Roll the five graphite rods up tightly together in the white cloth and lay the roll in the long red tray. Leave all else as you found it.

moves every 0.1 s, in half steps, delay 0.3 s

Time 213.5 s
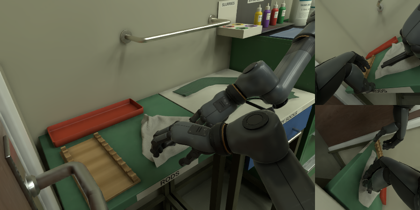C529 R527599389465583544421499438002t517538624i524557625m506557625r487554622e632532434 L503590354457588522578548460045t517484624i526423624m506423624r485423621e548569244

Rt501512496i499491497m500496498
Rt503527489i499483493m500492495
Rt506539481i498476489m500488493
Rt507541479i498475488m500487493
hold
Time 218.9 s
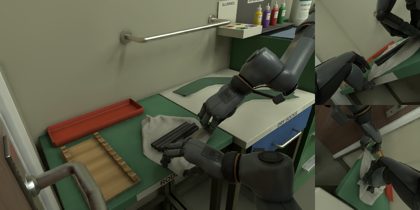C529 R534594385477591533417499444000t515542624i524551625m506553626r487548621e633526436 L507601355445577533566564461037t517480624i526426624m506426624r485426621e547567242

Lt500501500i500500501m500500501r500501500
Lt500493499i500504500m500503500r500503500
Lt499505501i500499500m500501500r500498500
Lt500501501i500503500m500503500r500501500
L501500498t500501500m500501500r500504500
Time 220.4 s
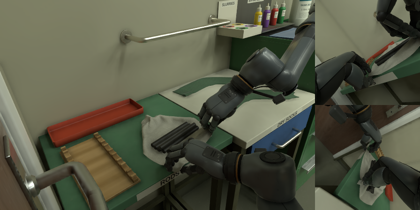C529 R534594385477591533417499444000t515542624i524551625m506553626r487548621e633526436 L508601355445577533566564461015t517468622i525438624m506436624r486438621e547566241

L505502499t500497500i500504500m500504500r500504500
L505502499t500496500i500504500m500505500r500504500
L505502499t500496500i500505500m500505500r500504500
L504500498i500505500m500505500r500505500
Lt500496500i500505500m500505500r500505500
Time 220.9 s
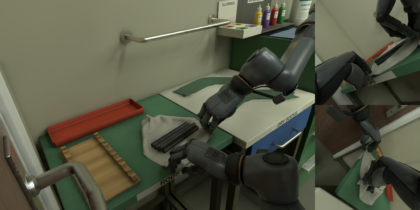C529 R534594385477591533417499444000t515542624i524551625m506553626r487548621e633526436 L509602354445577533566564461008t517466623i524442625m506441624r487443621e547566241

Lt499496500i499505500m500505500r500505500
Lt499496500i500505499m500505500r500505500
Lt500495500i500505499m500505500
Lt500494500
Lt501492498i500505499m500503499
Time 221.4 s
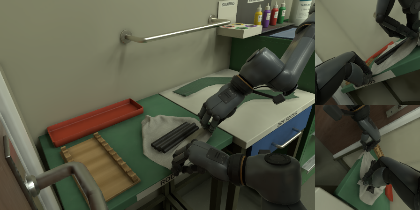C529 R534594385477591533417499444000t515542624i524551625m506553626r487548621e633526436 L509602354445577533566564461000t517462624i524447625m506448625r487450621e548566240

Lt503477491i499514494m500508496
Lt505465483i498521490m500512493
L497492498t506462479i498524488m500514492
L494486499
L494482499t506463480
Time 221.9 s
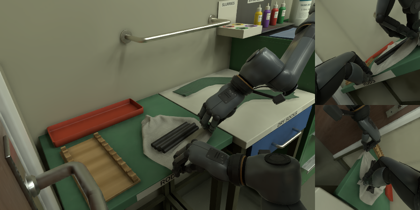C529 R534594385477591533417499444000t515543624i524551625m506553626r487548621e633526436 L509602354445577533566564461000t516460624i524449625m506449626r487453621e548566240

L493480500499500497500
L490476505495500492500
L486476508492500486500e495506509
L483472513486500480500e495512516
L483472513486500477500e495516523
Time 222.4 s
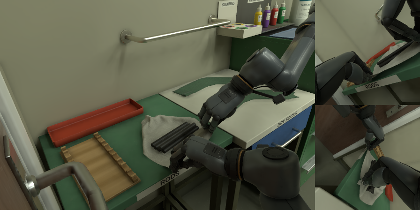C529 R534594385477591533417499444000t515543624i524551625m506553626r487548621e633526436 L507597354447579532568562460000t516459624i524450625m506450626r487453621e548566240

L490482508491500485500e497512517
L498494503e499504506
Le501500503
L500500500500500500500
hold
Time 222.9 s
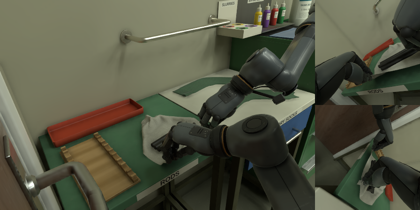C529 R534594385477591533417499444000t515543624i524551625m506553626r487548621e633526436 L505592356459588524575548455000t516459624i524450625m506450626r487453621e546568243

hold
R492490514495498497500 L491486511496500491500
R484482526490498494500 L484476523490500482500
R478482531487498490500 L480476530486500477500
R478488531487498490500 L477484530484500476500
R478492529486498492500 L474490531484500476500
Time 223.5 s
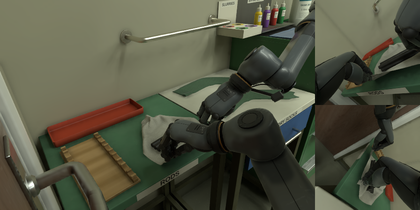C529 R532593386478592531417499444000t515542624i524551625m506553626r487548621e633524436 L503590357463590523577544454000t516459624i524450625m506450626r487453621e546569245

R479496527486498492500 L471498532485500474500
R477500526486496492500 L470502533485500474500
R477500526488496493500 L467504534485500474500e461508572
R480500521489498491500 L471506529485500474500
R484500518489500491500 L475508525485500474500
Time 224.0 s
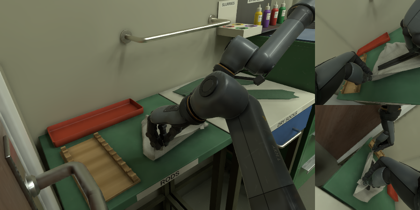C529 R527591393485597519419499442000t515542624i524551625m506553626r487548621e628513438 L497588365484598510585519450000t516459624i524449625m506450626r487453621e539576263

R486502515489500491500e470464496 L481510519486500477500
R490502513488500493500e471466494 L484512518486502477500
R491504511490500494500e475474494 L486514515487502478500
R493506507493500493500e475484494 L488514512488500481500
R495504504496502495500e488488497 L494508506493498489500
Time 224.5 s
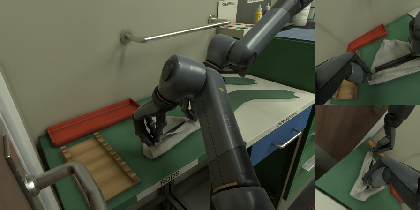C529 R522592398493599509420499440000t515542624i524551625m506553626r487548621e620504437 L491591372507600496586492449000t516458624i524449625m506450626r487453621e531577280

L499504502498500496500
L501500498
hold
hold
hold
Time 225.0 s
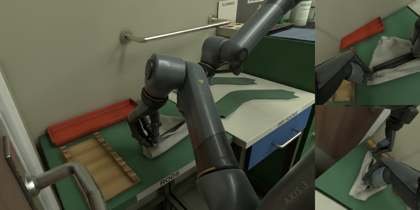C529 R521593400497600504419500441000t515543624i524551625m506553626r487548621e615500436 L489593373519598489584478450000t516458624i524449625m506450626r487453621e528576288

R502500504495500497500 L496500500495502492500
R505498508490500494500 L493502500492504486500
R504498509490500494500 L491502504491506485500
R503500511489500491500 L492502505491506485500
R501500510489500491500e496512500 L492502505491504485500
R502500508488498493500 L492504505489504484500
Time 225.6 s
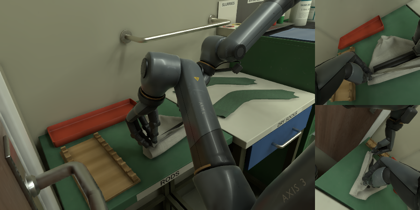C529 R522593400499600499419499441000t515543624i524551625m506553626r487548621e615500436 L489593373525596485581471449000t516458624i524449625m506450626r487453621e526575291

R499500509489500491500 L491506504489504484500
R499502509489500491500 L492506505489504487500
L495504504494502491500
R502502504
hold
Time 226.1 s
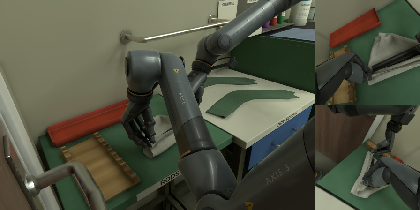C529 R522592402507599489419499441000t515543624i524551625m506553626r487548621e615505436 L487594374538589475573455449000t516458624i524449625m506450626r487453621e522573299

R502500501
hold
Rm500485492
hold
hold
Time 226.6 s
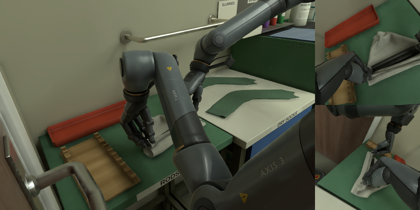C529 R522593403508599487419499441000t515543624i524551625m506553626r487548621e615505436 L487595375540588473572452450000t516458624i524449625m506450626r487453621e521572300

hold
hold
hold
hold
hold
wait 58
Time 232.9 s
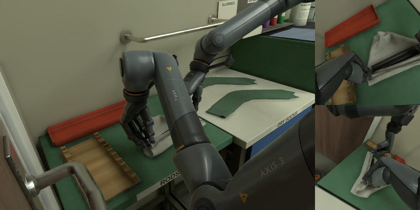C529 R522593403508599487419499441000t515543624i524552625m506553626r487548621e615505436 L487595375540588473572452450000t516458624i524449625m506450626r487453621e521572300

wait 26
Rt507538480
R501500503t506532485i498480491m500487493r500501500
Rt503513494i500495498m500496496r499506501
R501502503t502502499i500498499m500497498r500504500
R501502503t502493499i500505499m500503498r499508500
R499500502t502497499i500499498m500498498r500501500
R499500502t502492499i500504498m500504498r499506500
R499498502t500489500i501510498m500509500r499509500
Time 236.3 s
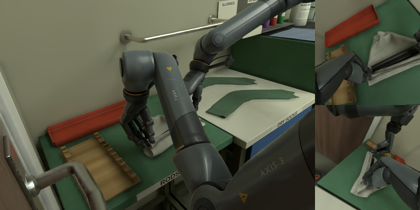C529 R521593403508599488419499441000t515542624i524555626m506555626r487552621e615506436 L487595375540588473572452450000t516458624i524449625m506450626r487453621e521572299

R496488502507500504500t500486500i502516499m500514500r499514500
R492478505513502510500t499497501i500504501m500503501r500504500
R487476506518502513500t500496500i500503501m500504500r500505500
R479476508518502513500t500493500i500505501m500508500r499508500e493460496
R454476507518502513500t500488500i501511500m500513500r499511500e471464489
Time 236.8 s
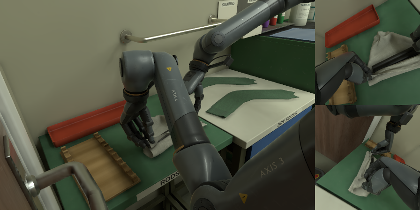C529 R521592404507599489419499441018t517530623i525565623m506563624r486563621e615505436 L487595375540588473572452450000t516458624i524449625m506450626r487453621e521572299

R429478506519502514500r499509500
R419484506519500511500
R419490506515500509500 L498500499
R428498507513502510500
R437504511511500509500
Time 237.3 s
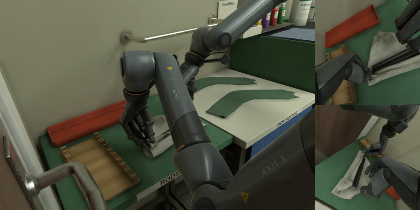C529 R509585406494600507418499442042t517518624i526576624m506576625r485576621e606496433 L487595375540588473572452450000t516458624i524449625m506450626r487453621e521572299

R445512513507500507500e454518479
R452516510505500503500
R471512506
hold
R499500502
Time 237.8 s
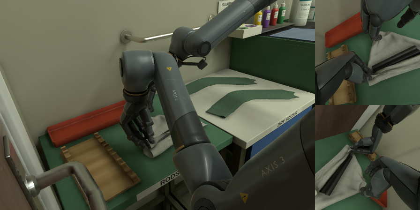C529 R492586409488598516418499442044t517517624i526577624m506577625r485577621e596499429 L487595375540588473572452450000t516458624i524449625m506450626r487453621e521572299

hold
hold
hold
L497500501503500507500t506465481i498523489m500513493
L498500503509500512500t504472487i499517492m500509495r500498500
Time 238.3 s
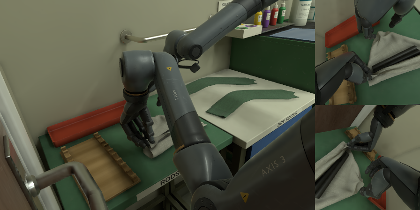C529 R488587409487598517418499442044t517517624i526577624m506577625r485577621e593501427 L487595375540588473572452450000t516458624i524449625m506450626r487453621e521572299

L497500505511500516500t502491496i500503498m500499498r499493500
L495500504511502516500t501498500i500499500m500498499r500495500
L496500507513502517500t501506500i501493500m500493499r499492500
L496502507515502518500t501513500i501487499m500487499r499489500
L500502512515504521500t501517499i502482499m500485499r499489500
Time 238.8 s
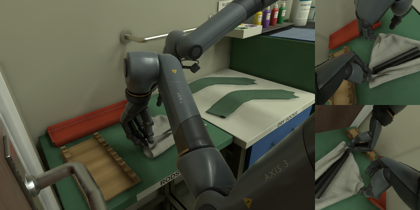C529 R488587409487598517418499442044t517517624i526577624m506577625r485577621e593501427 L486595376531593478576462447000t516458624i524448625m506448625r487449621e523573295

L504502516516504524500t500510500i501491500m500492500r499492500
L509500520518504525500t499503500i500499500m500498500
L514500520519504523500
L520502521519502523500t500498500m500501500
L525500525519500523500
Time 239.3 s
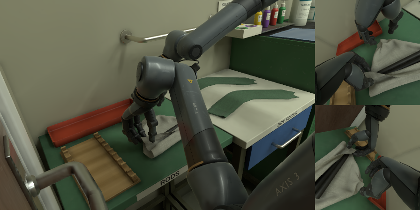C529 R488587409487598517418499442044t517517624i526577624m506577625r485577621e593501427 L485595379512599491579485441025t517473624i525432625m506433624r486436621e526575288

L529498525519500523500
L530498528518500520500
L532498529515500518500
L533500530512500515500
L534500533509500512500
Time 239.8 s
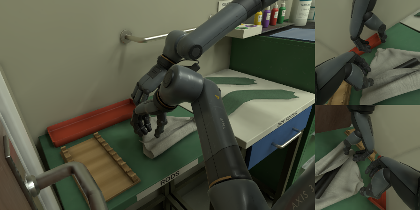C529 R488587409487598517418499442044t517517624i526577624m506577625r485577621e593501427 L489595385492600506579510439021t517471624i525435624m506435624r486435621e530577284

L536500534508500510500e507504516
L535498535506500509500
L534498533506500506500
L530500528506500506500
L527498521506502506500t500497500i500502500m500502500r500502500
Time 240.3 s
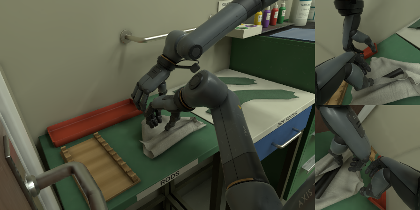C529 R488587409487598517418499442044t517517624i526577624m506577625r485577621e593501427 L499595395478596517576528442021t517471624i525435624m506435624r486435621e535579287

L519492514506502506500t500497499i500501500m500501500r500505500
L514486508506502506500t501489497i500505499m500503499
L510474504505506508500t500499500i500501500m500500501r500502500
L507466500504508505500t500494498i500504499m500502499r500502500
L503476499502506504500t499504502i500500501m500501501r500499500
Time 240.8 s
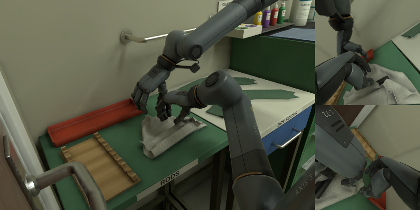C529 R488587409487598517418499442044t517517624i526577624m506577625r485577621e593501427 L505593402473594522574535443016t517469623i525436624m506436624r486438621e537579290

Lt500498500i500501500m500502500r500503500
Lt500504502i500499501m500500501r500498500
L500500500
R500500500t500501500i500499500m500499500r500499500 L502500497t500499500i500502500m500503500r500502500
R493508503498500499500 L514500478504504505500t500494500i499506500m500506500r500504500
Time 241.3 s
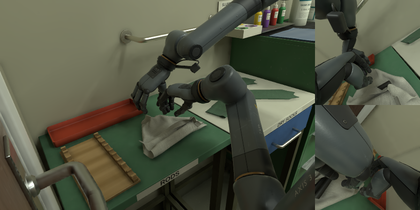C529 R488587409487598517418499442044t517517624i526577624m506577625r485577621e593501427 L507588402470592525570539440011t517466623i525439624m506438625r486440621e536579289

R488516504495500497500 L524502456508506510500r500505500
R486520503493500496500 L528504447510506511500t500495500i499506500m500506500r500505500e505496426
R489520503493500496500 L527506448512506512500t500495500i499506500m500506500r500505500e504492425
R493520503495500497500 L526512450512506512500t500496499i500503499m500502499r500505500e505490426
R498520503497500498500 L525516452512506512500t501485494i499510496m500505497
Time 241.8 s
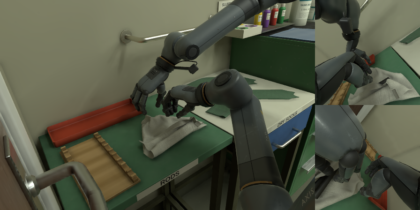C529 R486590410489598515418499442042t517518624i526576624m506576625r485576621e591506426 L510588396467590529566544440003t517462624i524443625m506443625r487443621e537579278

R499518502497500498500 L523520455512506512500t504472487i499517492m500508495
R500518500497500498500 L520526460513506510500t503480492i499513495m500506498
R499518502 L512530472507504507500t502489496i499508497m500503499
R499518502498500499500 L505530489t501499499i500503499m500501500
R500518500 L499530497502500501500t501500499i500502499m500501500
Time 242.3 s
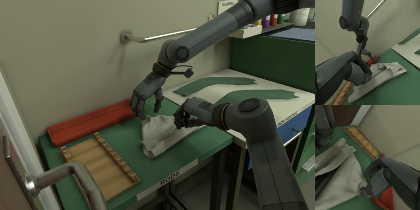C529 R485594410491599511418499443042t517518624i526576624m506576625r485576621e589511424 L516591385460583540558556442000t516456622i524448624m506448623r487448621e539576263

R500516500498500499500 L497530501m500501500
R500510500 L495522501
L495512504
L495506504
L495504504
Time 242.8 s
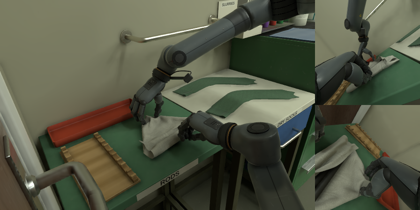C529 R485600411492599509418499442042t517518624i526576624m506576625r485576621e588516423 L517600381458579544555561443000t516458622i524447625m506449624r487449621e539574258

hold
hold
Lt500498500
hold
Rt500503500i500498500m500497500r500497500
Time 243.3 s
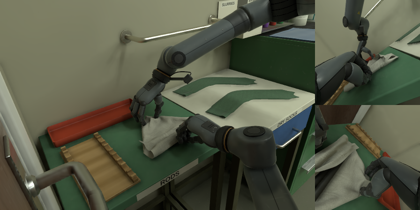C529 R485600411492599509418499442042t517518624i526576624m506576625r485576621e588516423 L516601382458579544555561443000t516458622i524447625m506449624r487449621e539575258

Rt500505499m500498500r500495500
Rt501516497i499492499m500496499r500495500
Rt502525494i499487498m500493498r500496500
Rt502525493i499486497m500491498r500497500
Rt502520493i499487497m500491498r500495500
Ri499491498m500492499r501494500
R502502501t501505499r501494500
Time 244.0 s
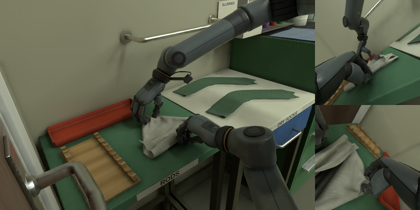C529 R485600411492599509418499442020t518533621i525568623m506571624r485571621e588516423 L516601382458579544555561443000t516458623i524447625m506449624r487449621e539575258

Rt501508498i499491498m500495500r500495500
Rt501509497i499490497m500496499r500495500
Rt501512495i499487496m500494499r500495500
Rt502514493i499486495m500494499
Rt502516492i499484494m500494498r500497500
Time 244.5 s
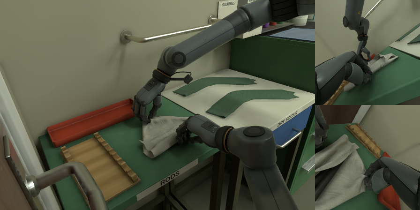C529 R485600411492599509418499442000t519547618i525560623m506560622r486563621e589516423 L516601382458579544555561443000t516458623i524447625m506449624r487449621e539575258

Rt503518491i499483494m500493498r500497500
Ri499483493
Rt503519490i499482493m500493497r500498500
Ri498481493m500492497r500498500
Rt503519490
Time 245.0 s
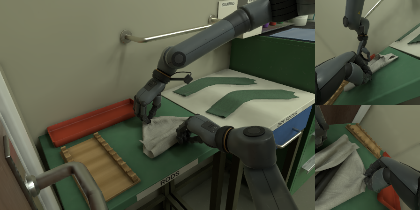C529 R485600411492599509418499442000t518548618i525559624m506557623r487557621e589516423 L516601382458579544555561443000t516458623i524447625m506449624r487449621e539575258

Rt503520489i498481492m500492497r500498500
Rt503521489m500491497
Ri498481491m500491496
Rr500499500
Rt504522488i498480491
Lt501497499
hold
R500498500502500501500
R503486495509500505500e503466507
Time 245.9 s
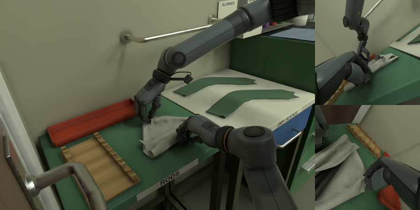C529 R485600411492599509418499442000t518548619i525559625m506556624r487553621e589516423 L516601382458579544555561443000t516458623i524447625m506449624r487449621e539575258

R506472490514500508500e504438509
R509466485514500508500r500499500e506434509
R513466482509500508500 Lt500498499
R515464483
R515464483
R516462482
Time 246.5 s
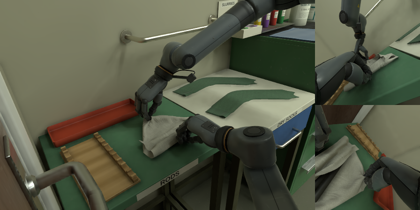C529 R486595409488598517418500442000t518549619i525559625m506556624r487552621e589506424 L516601382458579544555561443000t516458623i524447625m506449624r487449621e539574258

R517462480498500499500
R520466479497500498500e516468505
R520474479495500497500
R519478481496500495500
R520480479496500495500
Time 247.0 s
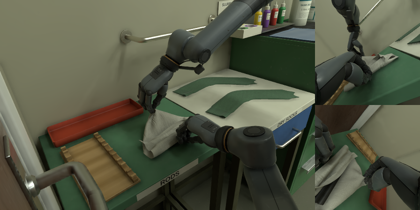C529 R490585404486597518418499442000t518549619i525559625m506556624r487552621e593496427 L516601382458579544555561443000t516458623i524447625m506449624r487449621e539574258

R518482478493500496500
R518486478493500496500
R513494487495500497500
hold
hold
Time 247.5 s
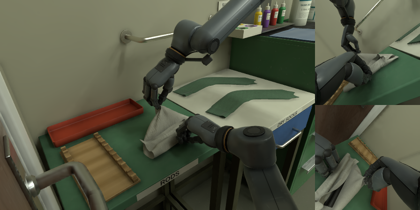C529 R496579398489599513418499442000t518549619i525559625m506556624r487552621e597490428 L516601382458579544555561443000t516458623i524447625m506449624r487449621e539575258

hold
hold
Lt501497500
hold
hold
